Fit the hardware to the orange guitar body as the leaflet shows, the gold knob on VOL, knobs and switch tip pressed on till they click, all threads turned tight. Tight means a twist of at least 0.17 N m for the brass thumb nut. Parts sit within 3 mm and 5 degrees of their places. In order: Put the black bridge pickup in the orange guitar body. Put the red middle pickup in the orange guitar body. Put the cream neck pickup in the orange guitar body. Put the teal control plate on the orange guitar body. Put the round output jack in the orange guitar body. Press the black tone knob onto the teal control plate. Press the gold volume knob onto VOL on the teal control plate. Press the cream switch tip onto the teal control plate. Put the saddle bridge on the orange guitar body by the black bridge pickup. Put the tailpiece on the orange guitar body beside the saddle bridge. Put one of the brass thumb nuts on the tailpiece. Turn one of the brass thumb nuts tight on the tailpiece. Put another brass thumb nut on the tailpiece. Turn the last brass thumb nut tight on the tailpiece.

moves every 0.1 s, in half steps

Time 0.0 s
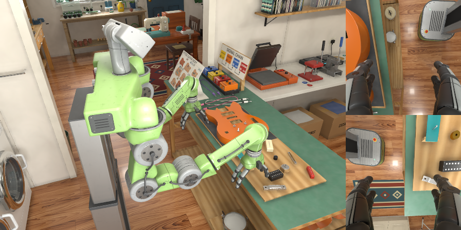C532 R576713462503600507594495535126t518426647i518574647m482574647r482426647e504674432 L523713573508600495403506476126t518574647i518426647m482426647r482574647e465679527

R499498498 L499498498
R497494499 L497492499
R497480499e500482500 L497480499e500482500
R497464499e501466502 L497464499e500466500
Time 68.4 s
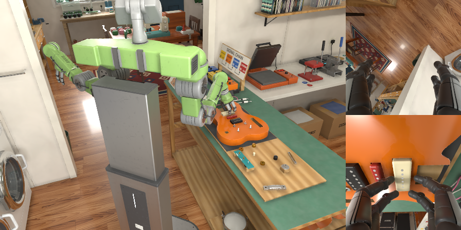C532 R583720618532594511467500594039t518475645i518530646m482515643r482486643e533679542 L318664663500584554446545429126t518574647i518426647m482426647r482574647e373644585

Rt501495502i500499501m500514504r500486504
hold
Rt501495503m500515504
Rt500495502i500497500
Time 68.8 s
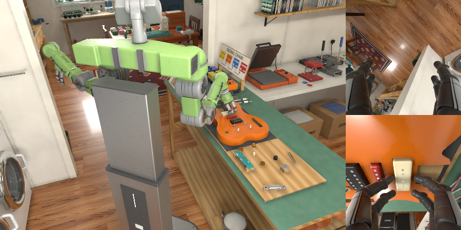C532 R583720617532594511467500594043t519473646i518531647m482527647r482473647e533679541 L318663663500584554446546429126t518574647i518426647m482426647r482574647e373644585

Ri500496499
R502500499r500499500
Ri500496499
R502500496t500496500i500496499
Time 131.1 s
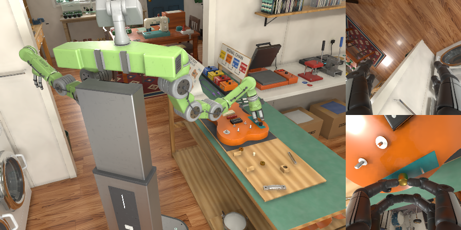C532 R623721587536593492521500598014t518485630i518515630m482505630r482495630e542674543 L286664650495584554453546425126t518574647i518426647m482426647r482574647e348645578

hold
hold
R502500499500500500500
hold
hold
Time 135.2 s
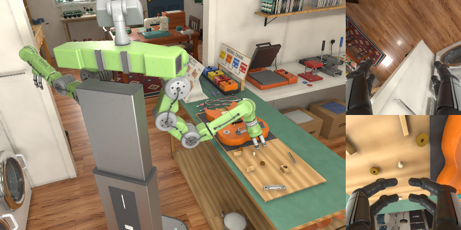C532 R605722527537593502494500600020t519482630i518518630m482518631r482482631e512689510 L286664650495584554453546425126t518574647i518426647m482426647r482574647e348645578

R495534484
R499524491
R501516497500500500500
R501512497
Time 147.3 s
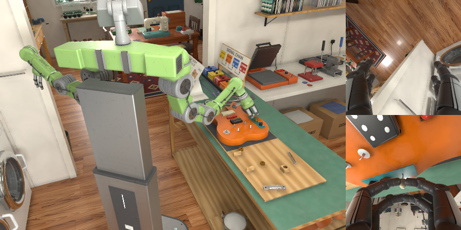C532 R619718598555583497506500600006t519489631i518510631m482506630r482494630e532680544 L287664650495584554453545425126t518574647i518426647m482426647r482574647e348645578

R502500499t499512492i500483489m500485490r500515490
R502506499t499517488i500477483m500478484r500522483
R502512499t500518487i500475481m500477482r500523482
R502516499
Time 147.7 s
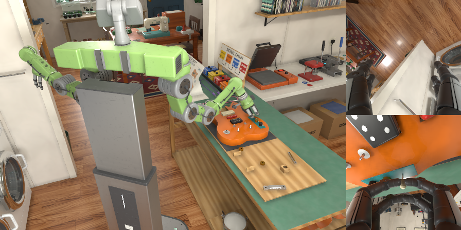C532 R618718598555583497506499600006t518489631i518510631m482505629r482495629e532680544 L286664650495584554453546425126t518574647i518426647m482426647r482574647e348645578

R502520499m500478483
R502522499
R502502499500500500500
hold
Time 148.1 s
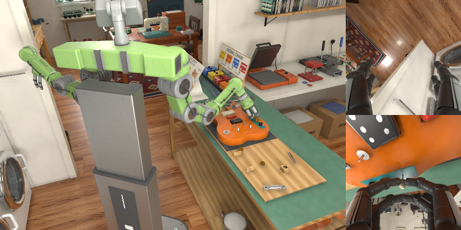C532 R618719598555583497506499600006t519489631i518510631m482505629r482495629e532680544 L286664650495584554453546425126t518574647i518426647m482426647r482574647e348645578

hold
hold
hold
hold
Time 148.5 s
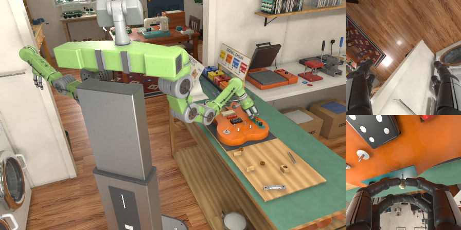C532 R618719598556583497506499600006t519489631i518510631m482505629r482495629e532680544 L286664650495584554453546425126t518574647i518426647m482426647r482574647e348645578

hold
R502506499501500502500
R502510499
R502514499
R502520499
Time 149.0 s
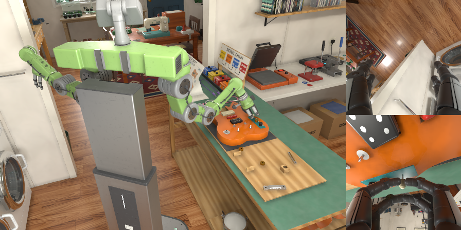C532 R618719598555583498506499600006t519489631i518510631m482505629r482495629e532680544 L286664650495584554453546425126t518574647i518426647m482426647r482574647e348645578

R502524499
R502528499
R502532499
R503528498498500501500
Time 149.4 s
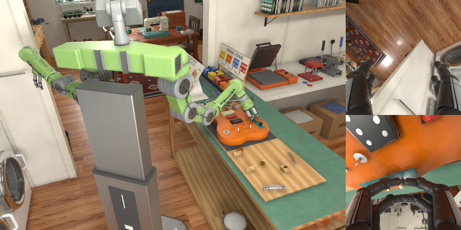C532 R618721598555583498506499600006t519488631i518510630m482505629r482495629e532681544 L286664650495584554453546425126t518574647i518426647m482426647r482574647e348645578

R501522497
R501516497
R501512497
R501508497
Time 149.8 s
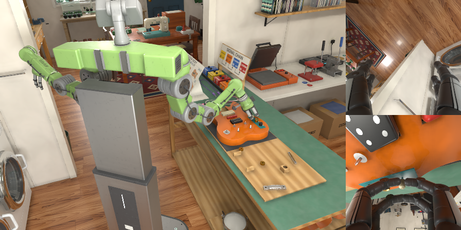C532 R618721598555583497506499600006t519488631i518510630m482505629r482495629e532681544 L286664650495584554453546425126t518574647i518426647m482426647r482574647e348645578

hold
hold
R501500497
hold
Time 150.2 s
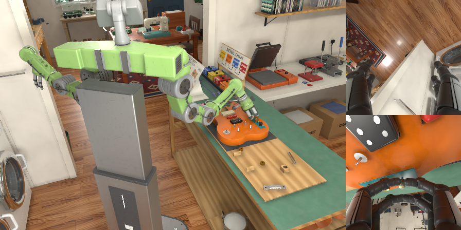C532 R618720598555583497506500600006t519488631i518510630m482505629r482495629e532681544 L286664650495584554453546425126t518574647i518426647m482426647r482574647e348645578

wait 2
R501500497
hold
Rr500522482
Rm500479483r500521482
hold
Rt499511493i500485491m500489491r500511491
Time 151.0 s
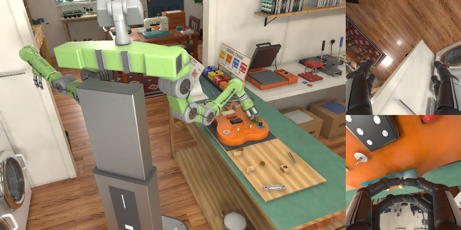C532 R618720598555583497506500600005t519489631i518510630m482505629r482495629e532681544 L286664650495584554453546425126t518574647i518426647m482426647r482574647e348645578

Rt500501499i500498499m500501499r500499499
Rt500499500i500501500m500504500r500496500
Rt500498500i500502500m500505501r500495501
Rt500497500i500503500m500504501
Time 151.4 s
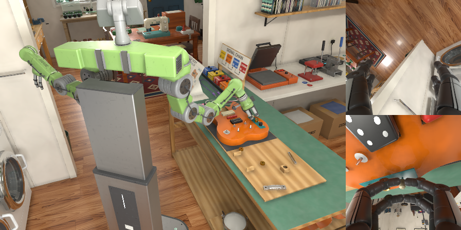C532 R618720598555583497506500600007t519487631i518510630m482508629r482491629e532681544 L286664650495584554453546425126t518574647i518426647m482426647r482574647e348645578

Rt500497500i500503500m500503500r500497500
Rt500494499i500506500m500508500r500492500
R501498497t500497500m500508501r500492501
Rt499499500
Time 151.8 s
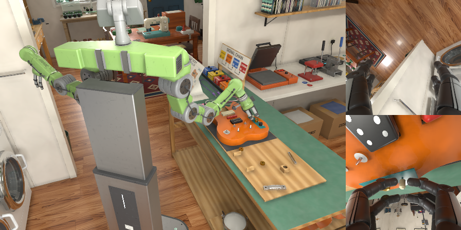C532 R618720598555583497506500600018t519482631i518516630m482516629r482484630e532681544 L287664650495584554453546425126t518574647i518426647m482426647r482574647e348645578

Ri500501500m500502501r500498501
hold
hold
R502492496t500498499i500502500m500502500r500498500
R504480495m500501500r500499500
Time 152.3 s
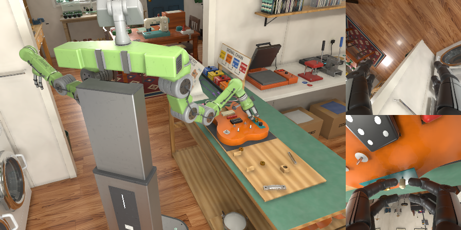C532 R618720598555583497506500600019t518482631i518517630m482518630r482482631e532681544 L287664650495584554453545425126t518574647i518426647m482426647r482574647e348645578

R509466483498494501500t500499500
R513456464495488503500
R526466434490478506500
R538482408484468507500
